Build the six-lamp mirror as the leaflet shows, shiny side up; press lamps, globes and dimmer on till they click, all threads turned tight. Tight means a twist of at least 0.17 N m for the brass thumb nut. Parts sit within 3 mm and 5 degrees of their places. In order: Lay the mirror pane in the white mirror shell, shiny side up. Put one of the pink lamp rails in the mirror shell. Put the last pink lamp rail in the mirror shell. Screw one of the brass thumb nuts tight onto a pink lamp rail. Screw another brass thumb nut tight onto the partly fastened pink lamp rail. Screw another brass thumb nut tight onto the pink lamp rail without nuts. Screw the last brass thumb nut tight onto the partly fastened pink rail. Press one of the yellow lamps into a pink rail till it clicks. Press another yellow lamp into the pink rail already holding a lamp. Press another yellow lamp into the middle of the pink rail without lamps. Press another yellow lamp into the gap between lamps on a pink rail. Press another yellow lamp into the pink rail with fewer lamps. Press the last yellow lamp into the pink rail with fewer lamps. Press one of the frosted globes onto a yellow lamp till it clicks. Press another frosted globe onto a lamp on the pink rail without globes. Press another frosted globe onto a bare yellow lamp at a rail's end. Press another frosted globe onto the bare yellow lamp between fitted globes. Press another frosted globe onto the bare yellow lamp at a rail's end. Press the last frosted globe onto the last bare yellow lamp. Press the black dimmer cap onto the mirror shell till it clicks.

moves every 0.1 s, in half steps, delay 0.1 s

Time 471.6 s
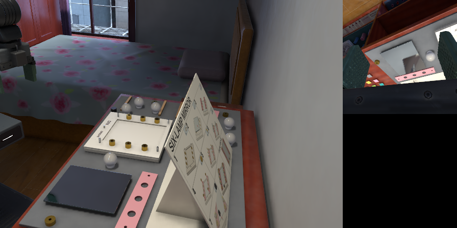C528 R397586445501600500545500589094e319535478

hold
R500496500
R500484500e500484500
R500468500e500466500
R500454500e500456500
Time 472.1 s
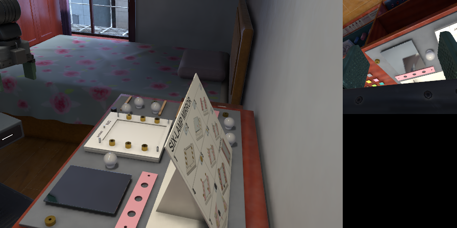C528 R397581445501600500545500589094e319531478

R500446500e500458500
R500450500e500458500
R500456500e500458500
R500460500e500458500
